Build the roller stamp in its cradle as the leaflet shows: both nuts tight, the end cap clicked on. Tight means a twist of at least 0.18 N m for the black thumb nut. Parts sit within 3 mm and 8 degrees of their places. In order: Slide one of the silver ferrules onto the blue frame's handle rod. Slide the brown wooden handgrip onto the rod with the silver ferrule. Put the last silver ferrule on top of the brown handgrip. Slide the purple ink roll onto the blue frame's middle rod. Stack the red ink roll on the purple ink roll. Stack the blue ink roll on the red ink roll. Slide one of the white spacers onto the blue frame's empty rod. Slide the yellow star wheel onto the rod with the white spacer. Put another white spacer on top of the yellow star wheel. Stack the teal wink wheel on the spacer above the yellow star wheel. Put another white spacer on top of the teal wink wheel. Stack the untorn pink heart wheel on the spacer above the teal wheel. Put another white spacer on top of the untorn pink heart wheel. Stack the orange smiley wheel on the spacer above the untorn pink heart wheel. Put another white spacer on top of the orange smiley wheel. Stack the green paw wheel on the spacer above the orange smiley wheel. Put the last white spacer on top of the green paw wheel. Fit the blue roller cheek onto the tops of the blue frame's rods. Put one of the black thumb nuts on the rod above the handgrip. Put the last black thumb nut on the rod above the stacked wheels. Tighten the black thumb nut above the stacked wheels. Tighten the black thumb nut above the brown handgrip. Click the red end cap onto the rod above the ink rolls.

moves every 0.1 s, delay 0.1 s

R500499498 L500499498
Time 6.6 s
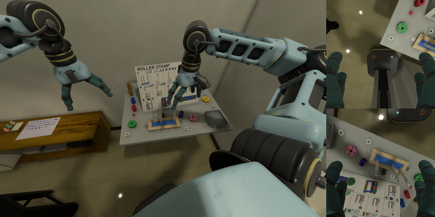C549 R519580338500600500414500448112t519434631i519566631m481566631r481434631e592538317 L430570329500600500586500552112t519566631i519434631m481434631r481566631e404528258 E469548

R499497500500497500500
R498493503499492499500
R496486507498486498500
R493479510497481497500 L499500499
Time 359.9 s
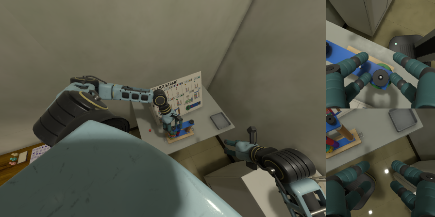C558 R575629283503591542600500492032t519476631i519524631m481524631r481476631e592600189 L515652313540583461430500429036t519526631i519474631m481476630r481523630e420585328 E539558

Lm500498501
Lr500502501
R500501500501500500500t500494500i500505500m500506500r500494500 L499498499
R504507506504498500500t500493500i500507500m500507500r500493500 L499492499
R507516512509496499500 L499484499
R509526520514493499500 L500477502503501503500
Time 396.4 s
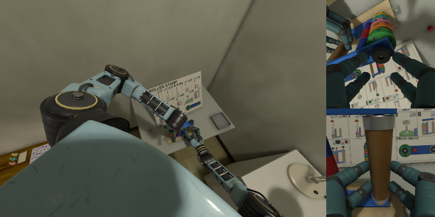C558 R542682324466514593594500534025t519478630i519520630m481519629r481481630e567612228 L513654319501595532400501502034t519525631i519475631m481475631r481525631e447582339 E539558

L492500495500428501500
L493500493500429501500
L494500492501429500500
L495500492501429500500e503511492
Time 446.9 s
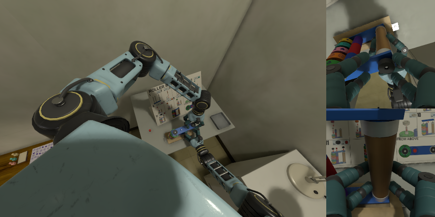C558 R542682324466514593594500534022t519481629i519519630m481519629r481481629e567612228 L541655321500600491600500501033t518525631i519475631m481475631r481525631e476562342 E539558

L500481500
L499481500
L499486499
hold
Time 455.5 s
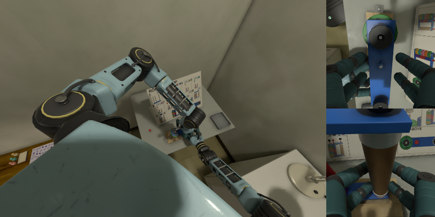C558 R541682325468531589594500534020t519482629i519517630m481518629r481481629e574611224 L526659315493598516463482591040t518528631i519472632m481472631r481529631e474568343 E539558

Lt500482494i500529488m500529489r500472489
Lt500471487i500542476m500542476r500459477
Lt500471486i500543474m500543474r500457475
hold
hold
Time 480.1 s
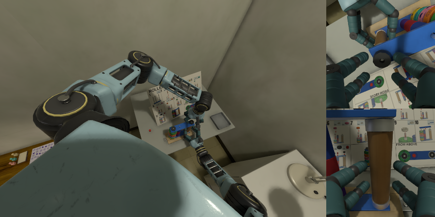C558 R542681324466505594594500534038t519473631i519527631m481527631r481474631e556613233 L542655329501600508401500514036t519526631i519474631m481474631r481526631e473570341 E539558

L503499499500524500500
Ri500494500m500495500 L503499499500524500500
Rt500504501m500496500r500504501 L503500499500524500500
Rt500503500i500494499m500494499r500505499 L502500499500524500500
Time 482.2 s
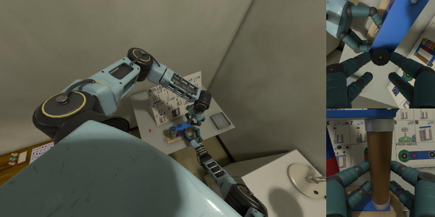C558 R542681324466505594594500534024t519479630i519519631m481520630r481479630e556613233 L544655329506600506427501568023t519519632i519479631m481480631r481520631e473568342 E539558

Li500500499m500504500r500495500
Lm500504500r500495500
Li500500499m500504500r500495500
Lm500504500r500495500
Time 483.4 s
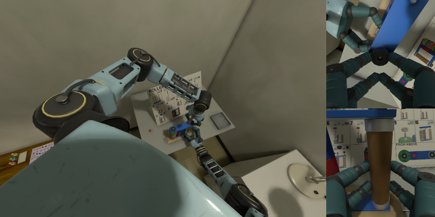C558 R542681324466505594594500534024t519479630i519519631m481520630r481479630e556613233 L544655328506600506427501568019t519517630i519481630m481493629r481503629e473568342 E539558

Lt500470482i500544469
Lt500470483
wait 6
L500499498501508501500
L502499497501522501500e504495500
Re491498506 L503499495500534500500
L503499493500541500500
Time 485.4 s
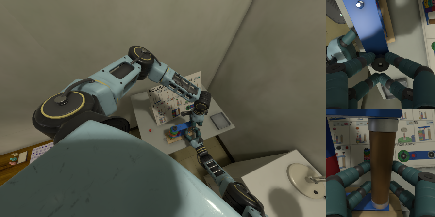C558 R543681324466505594594501534024t519482629i519523631m481520631r481480630e555612234 L545655325508600500496500600000t519505626i519495626m481494629r481503629e475566342 E539558

Rt499504499i500479493m500483494
Ri500480493r500516494 Lt500506505i500489505m500500502r500501502
R499499499t500504499m500484494 L501499499t499505505
R502498500i500481493 L500499499m500501502
Rt500503499i500482494r500515495 L498500500t499501503i500494503m500504500
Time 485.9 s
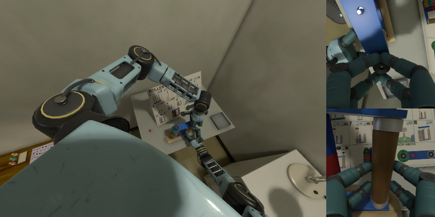C558 R542681324466505594594501534025t519482629i519523631m481520631r481480630e555612234 L545655325508600500497500600000t520506628i519490628m481492631r481505631e475566342 E539558

Rm500485494 L497501500t499499502
R500499499i500481494m500485495 L495501499t499498501
R499499499t500506498i500481493r500517493 L495501499t499497498i500508497m500510495r500491496
R498499498t500508498i500481493m500484494r500519493 L494501499t499485492i500527487m500529483r500474484
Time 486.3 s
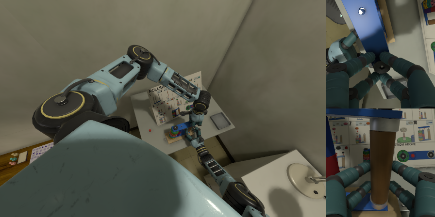C558 R543681324466505594594501534025t519480630i519521631m481519630r481479631e555612235 L544655325508600500497500600006t520506631i519484631m481492632r481505631e474566342 E539558

R498499498t500509497i500481493m500484494r500520492 L494501499t499476484i500540473m500541467r500462469
R498500498t500510497i500480492m500482493r500521492 L495500499t499475481i500538470m500544460r500459462
L496500499t499478483i500534472
L497500499t499479484m500543461
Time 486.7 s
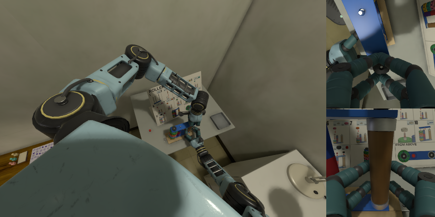C558 R542681324466505594594500534024t518479630i519520631m481519630r481479630e555612234 L542655325509600500497500600000t520499627i519494628m481494631r481503631e472565343 E539558

R499499498 L498500499500500500500t499481487i500532475m500541465r500461466
R499499498 L499500499t499487492i500527481m500536473r500466474
Re503501498 Lt499484490i500531476m500539468r500463469
Ri500481493m500483493r500520492 Lt499482488i500535472m500542463r500460465
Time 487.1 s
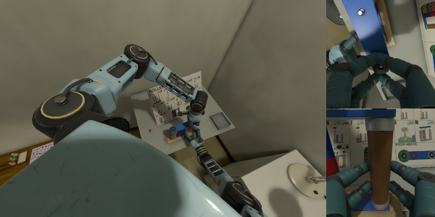C558 R542681324466505594594500534024t518479630i519520630m481519630r481479630e553612235 L541655325509600500497500600000t520498626i519492629m481494631r481503631e471565343 E539558

Lt499481486i500537469m500544460r500459462
hold
hold
hold
hold
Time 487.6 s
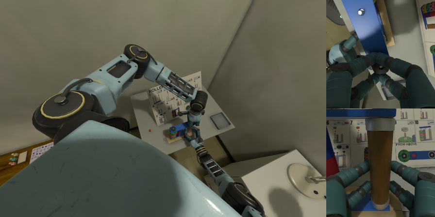C558 R542681324466505594594500534024t518479630i519520631m481519630r481479630e554612234 L541655325509600500497500600000t520498625i519491630m481494631r481503630e471565343 E539558

Re504501499
hold
Lm500543461
R500498498
hold
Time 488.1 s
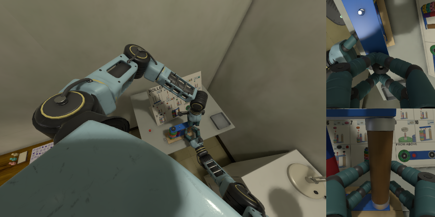C558 R542681324466505594594500534024t518479630i519520631m481519630r481479630e555612234 L541655325509600500497500600000t520498625i519491630m481494631r481503630e471565343 E539558

hold
hold
Lt499486490i500534474m500539468r500464469
Lt499503500i500515490m500517488r500486489
Lt499522505i500490500m500489498r500514499
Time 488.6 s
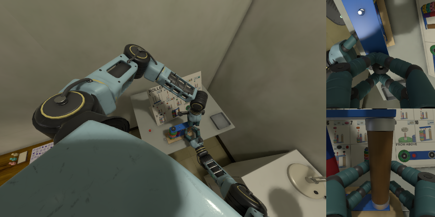C558 R542681324466505594594500534024t518479630i519520631m481519630r481479630e556613233 L541655325509600500497500600000t520498625i519492629m481494631r481503630e471565343 E539558

Lt499527507i500482502m500480500r500523501
Lt499527506i500478504m500481501
R500499497 Lt499520502i500485502r500519502
Lt499506500i500494500r500508500
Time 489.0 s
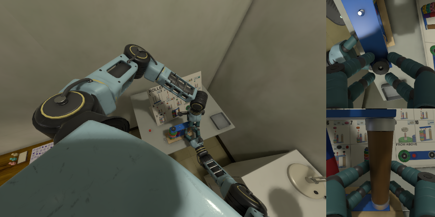C558 R542681324466505594594500534024t518479630i519520631m481519630r481479630e556613233 L541655325509600500497500600026t519522631i519480630m481480631r481519631e471565343 E539558

Lt500499500i500499500r500503500
hold
Lr500499500
hold
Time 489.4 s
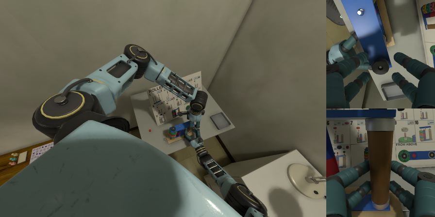C558 R542681324466505594594500534024t518479630i519520631m481519630r481479630e556613233 L541655325509600500497500600037t519527631i519474631m481474631r481527631e471565343 E539558

hold
L505499501500485500500e507499498
Re497500502 L510500504500468500500
L511500506500449500500
L507501507501443500500
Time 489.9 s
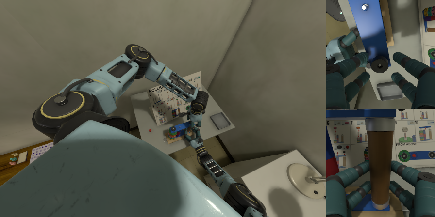C558 R542681324466505594594500534024t518479630i519520631m481519630r481479630e555613234 L543655326508600501482500598036t519526631i519474631m481474631r481526631e472565343 E539558

L503501505501456500500
hold
Rt501509497i499482493m499483494r499519492 L500500500500492500500
hold
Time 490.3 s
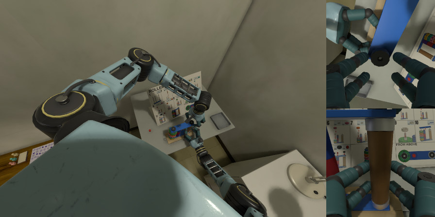C558 R542681324466505594594500534024t518479630i519520631m481519630r481479630e556613233 L544656328506600506434500575036t519526631i519474631m481474631r481526631e474568342 E539558

hold
L500499498
Rt500510497i499481492m499482493r499520492 L500499497t500495500i500505500m500505500r500495500
hold
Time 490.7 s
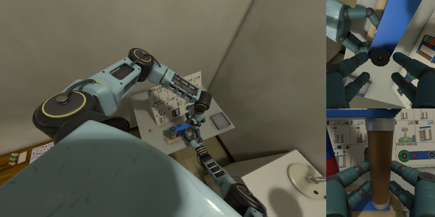C558 R542681324466505594594500534024t519479630i519520631m481519630r481479630e556613233 L545656328506600506433500574035t519526631i519474631m481474631r481526631e474568342 E539558

Lt500495500m500505500
Lt500495500i500505500m500505500r500495500
Lt500495500i500505500m500505500r500495500
Lt500499500m500505500
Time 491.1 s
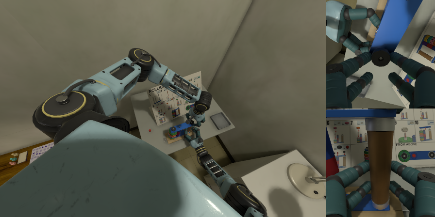C558 R542681324466505594594500534024t519479630i519520631m481519630r481479630e556613233 L545656328506600506433500574025t519520631i519479631m481480631r481520631e474568342 E539558

Li500499500m500505500r500495500
Lm500505500r500495500
Lm500505500
Lm500505500r500495500
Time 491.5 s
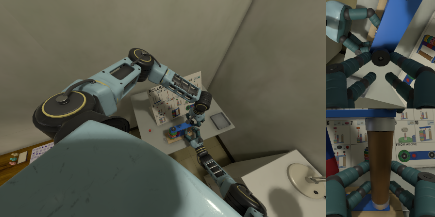C558 R542681324466505594594500534024t519479630i519520631m481519630r481479630e556613233 L545656328506600506433500574025t519520632i519479631m481486631r481515631e474568342 E539558

Lm500505500r500495500
Li500501500m500505500
Lm500505500r500495500
Lm500505500r500495500
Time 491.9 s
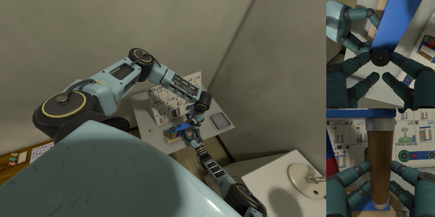C558 R542681324466505594594500534024t519479630i519520631m481519630r481479630e556613233 L545656328506600506433500574025t519520631i519479631m481491631r481510631e474568342 E539558

Lr500495500
Lt500493498i500509497m500508496r500492497
Lt500481492i500528488m500525484r500476485
Lt500470484i500542474m500538468r500463469
Lt500468481i500546468m500540463r500460464
Lm500539464r500461465
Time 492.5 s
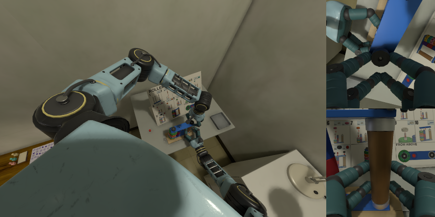C558 R542681324466505594594500534024t519479630i519520631m481519630r481479630e556613233 L545656328506600505433500575023t519519631i519479631m481496630r481505630e474568342 E539558

hold
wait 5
L500500499501500500500
L500500498501506500500
L501500497501512500500
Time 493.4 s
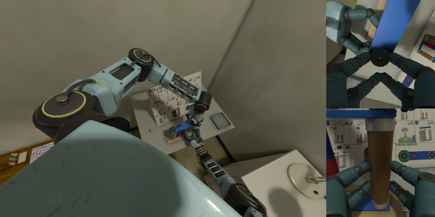C558 R542681324466505594594500534024t519479630i519520631m481519630r481479630e556613233 L545656328507600506434500575023t519518630i519479631m481496630r481505630e474568342 E539558

L501500497500517500500
L502499496500519500500
L501499496500519500500e503496500
L501499497501517500500
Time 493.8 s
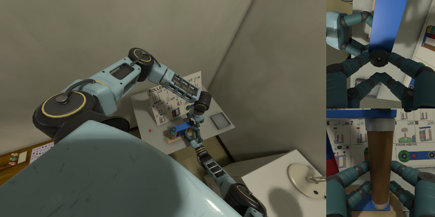C558 R542681324466505594594500534024t519479630i519520630m481519630r481479630e556613233 L545656327508600504451500587020t520516629i519480631m481496630r481505630e474568342 E539558

L501499497501512500500
L500499498t498472484
hold
hold
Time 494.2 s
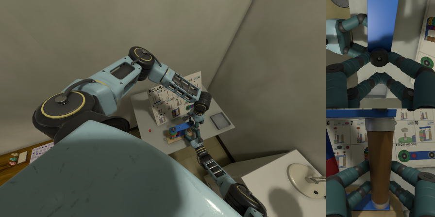C558 R542681324466505594594500534024t519479630i519520630m481519630r481479630e556613233 L545656327508600504461500592019t520516629i519480631m481496630r481505630e475567342 E539558

hold
Rt500505499i499490497m499491497r499511497 Lt499485493i500526488m500523485r500477485
Rt500501500i500501500m500501500r500501500 Lt501500500i500501500m500501500r500501500
Rt500498500i500502500m500502500r500498500 Lt500502500i500498500m500498500r500502500
Rt500496500i500504500m500504500r500496500 Lt500504500i500496500m500496500r500504500
Rt500491500i500509500m500509500r500491500 Lt499510501i500491500m500485500r500514500
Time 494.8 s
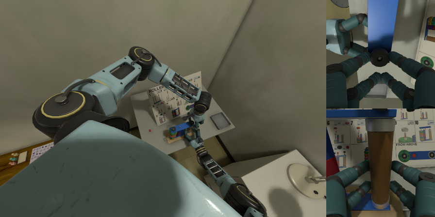C558 R542681324466505594594500534028t519478630i519522631m481522631r481477631e556613233 L545656327508600504462500592024t520518629i519478631m481494631r481508631e475567342 E539558

Rt500491500i500509500m500510500 Lt499512501i500490499m500482500r500517500
Rt500494500m500507500 Lt498512501i500496500m500484500
Lt499503501i500502500m500490500r500509500
Lt499497500
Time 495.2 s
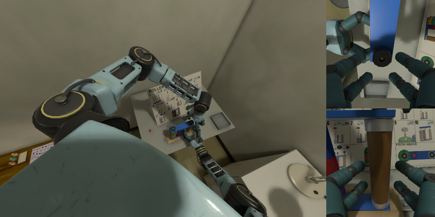C558 R542681324466505594594500534045t519469630i519530631m481530631r481470631e556613233 L545656327508600504463500593044t519531630i519470631m481477631r481523631e475567342 E539558

Lt500495500
hold
Rt500500501
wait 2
R503498490 L500492499
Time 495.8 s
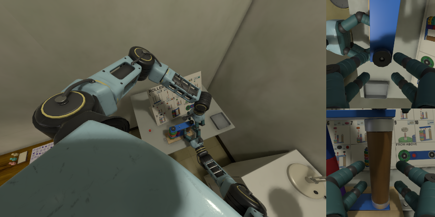C558 R542681324466505594594500534046t519469631i519531631m481531631r481469631e556613233 L545656327508600504463500593036t519527631i519474631m481474631r481526631e475566342 E539558

R506497481 L497484499t500496500i500504500m500504500r500496500
R511495471 L487474500499497501500
R513492463 L473470500499494502500t500500501i500501500m500501500r500499500
R515488455 L455474501499489503500t500494498i500512497m500511497r500489497
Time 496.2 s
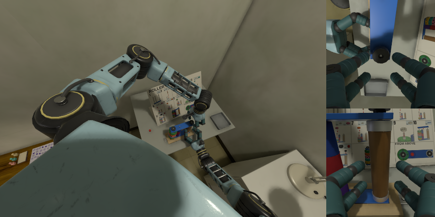C558 R543681319466505594594500534046t519469631i519531631m481531631r481469631e565614226 L544652327508600504462500592031t519524631i519476631m481477631r481523631e473564343 E539558

R516485451 L441482501498485503500t500499500i500501500m500501500r500499500
R516485452 L434492500497481504500t500493498i500511497m500510497r500490497e447491505
R515490457 L433497499497478505500t500501501i500496501m500496501r500504501e447493501
R513499464 L437500498497477505500e450496497
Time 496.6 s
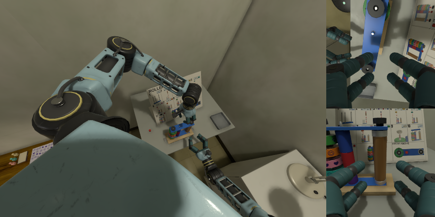C558 R549677304466506594594500534046t519469631i519531631m481531631r481469631e579611209 L527645328505600503448500585023t519521630i519482630m481482630r481518630e456560346 E539558

R510507472 L442502498496477505500e450499494
R506508482 L447506499496477504500m500497501r500503501e455501491
L451510499496476504500e458500490
L455518498496476504500
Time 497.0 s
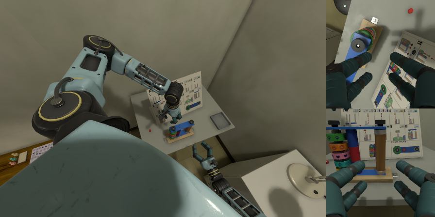C558 R553678294466505594594500534046t519469631i519531631m481531631r481469631e583610203 L506645327500600499427501568027t519522631i519479631m481479630r481522631e439559345 E539558

L458527496495476504500
R500499499 L461538495495477503500
L463548494496478502500
L466555494496479502500
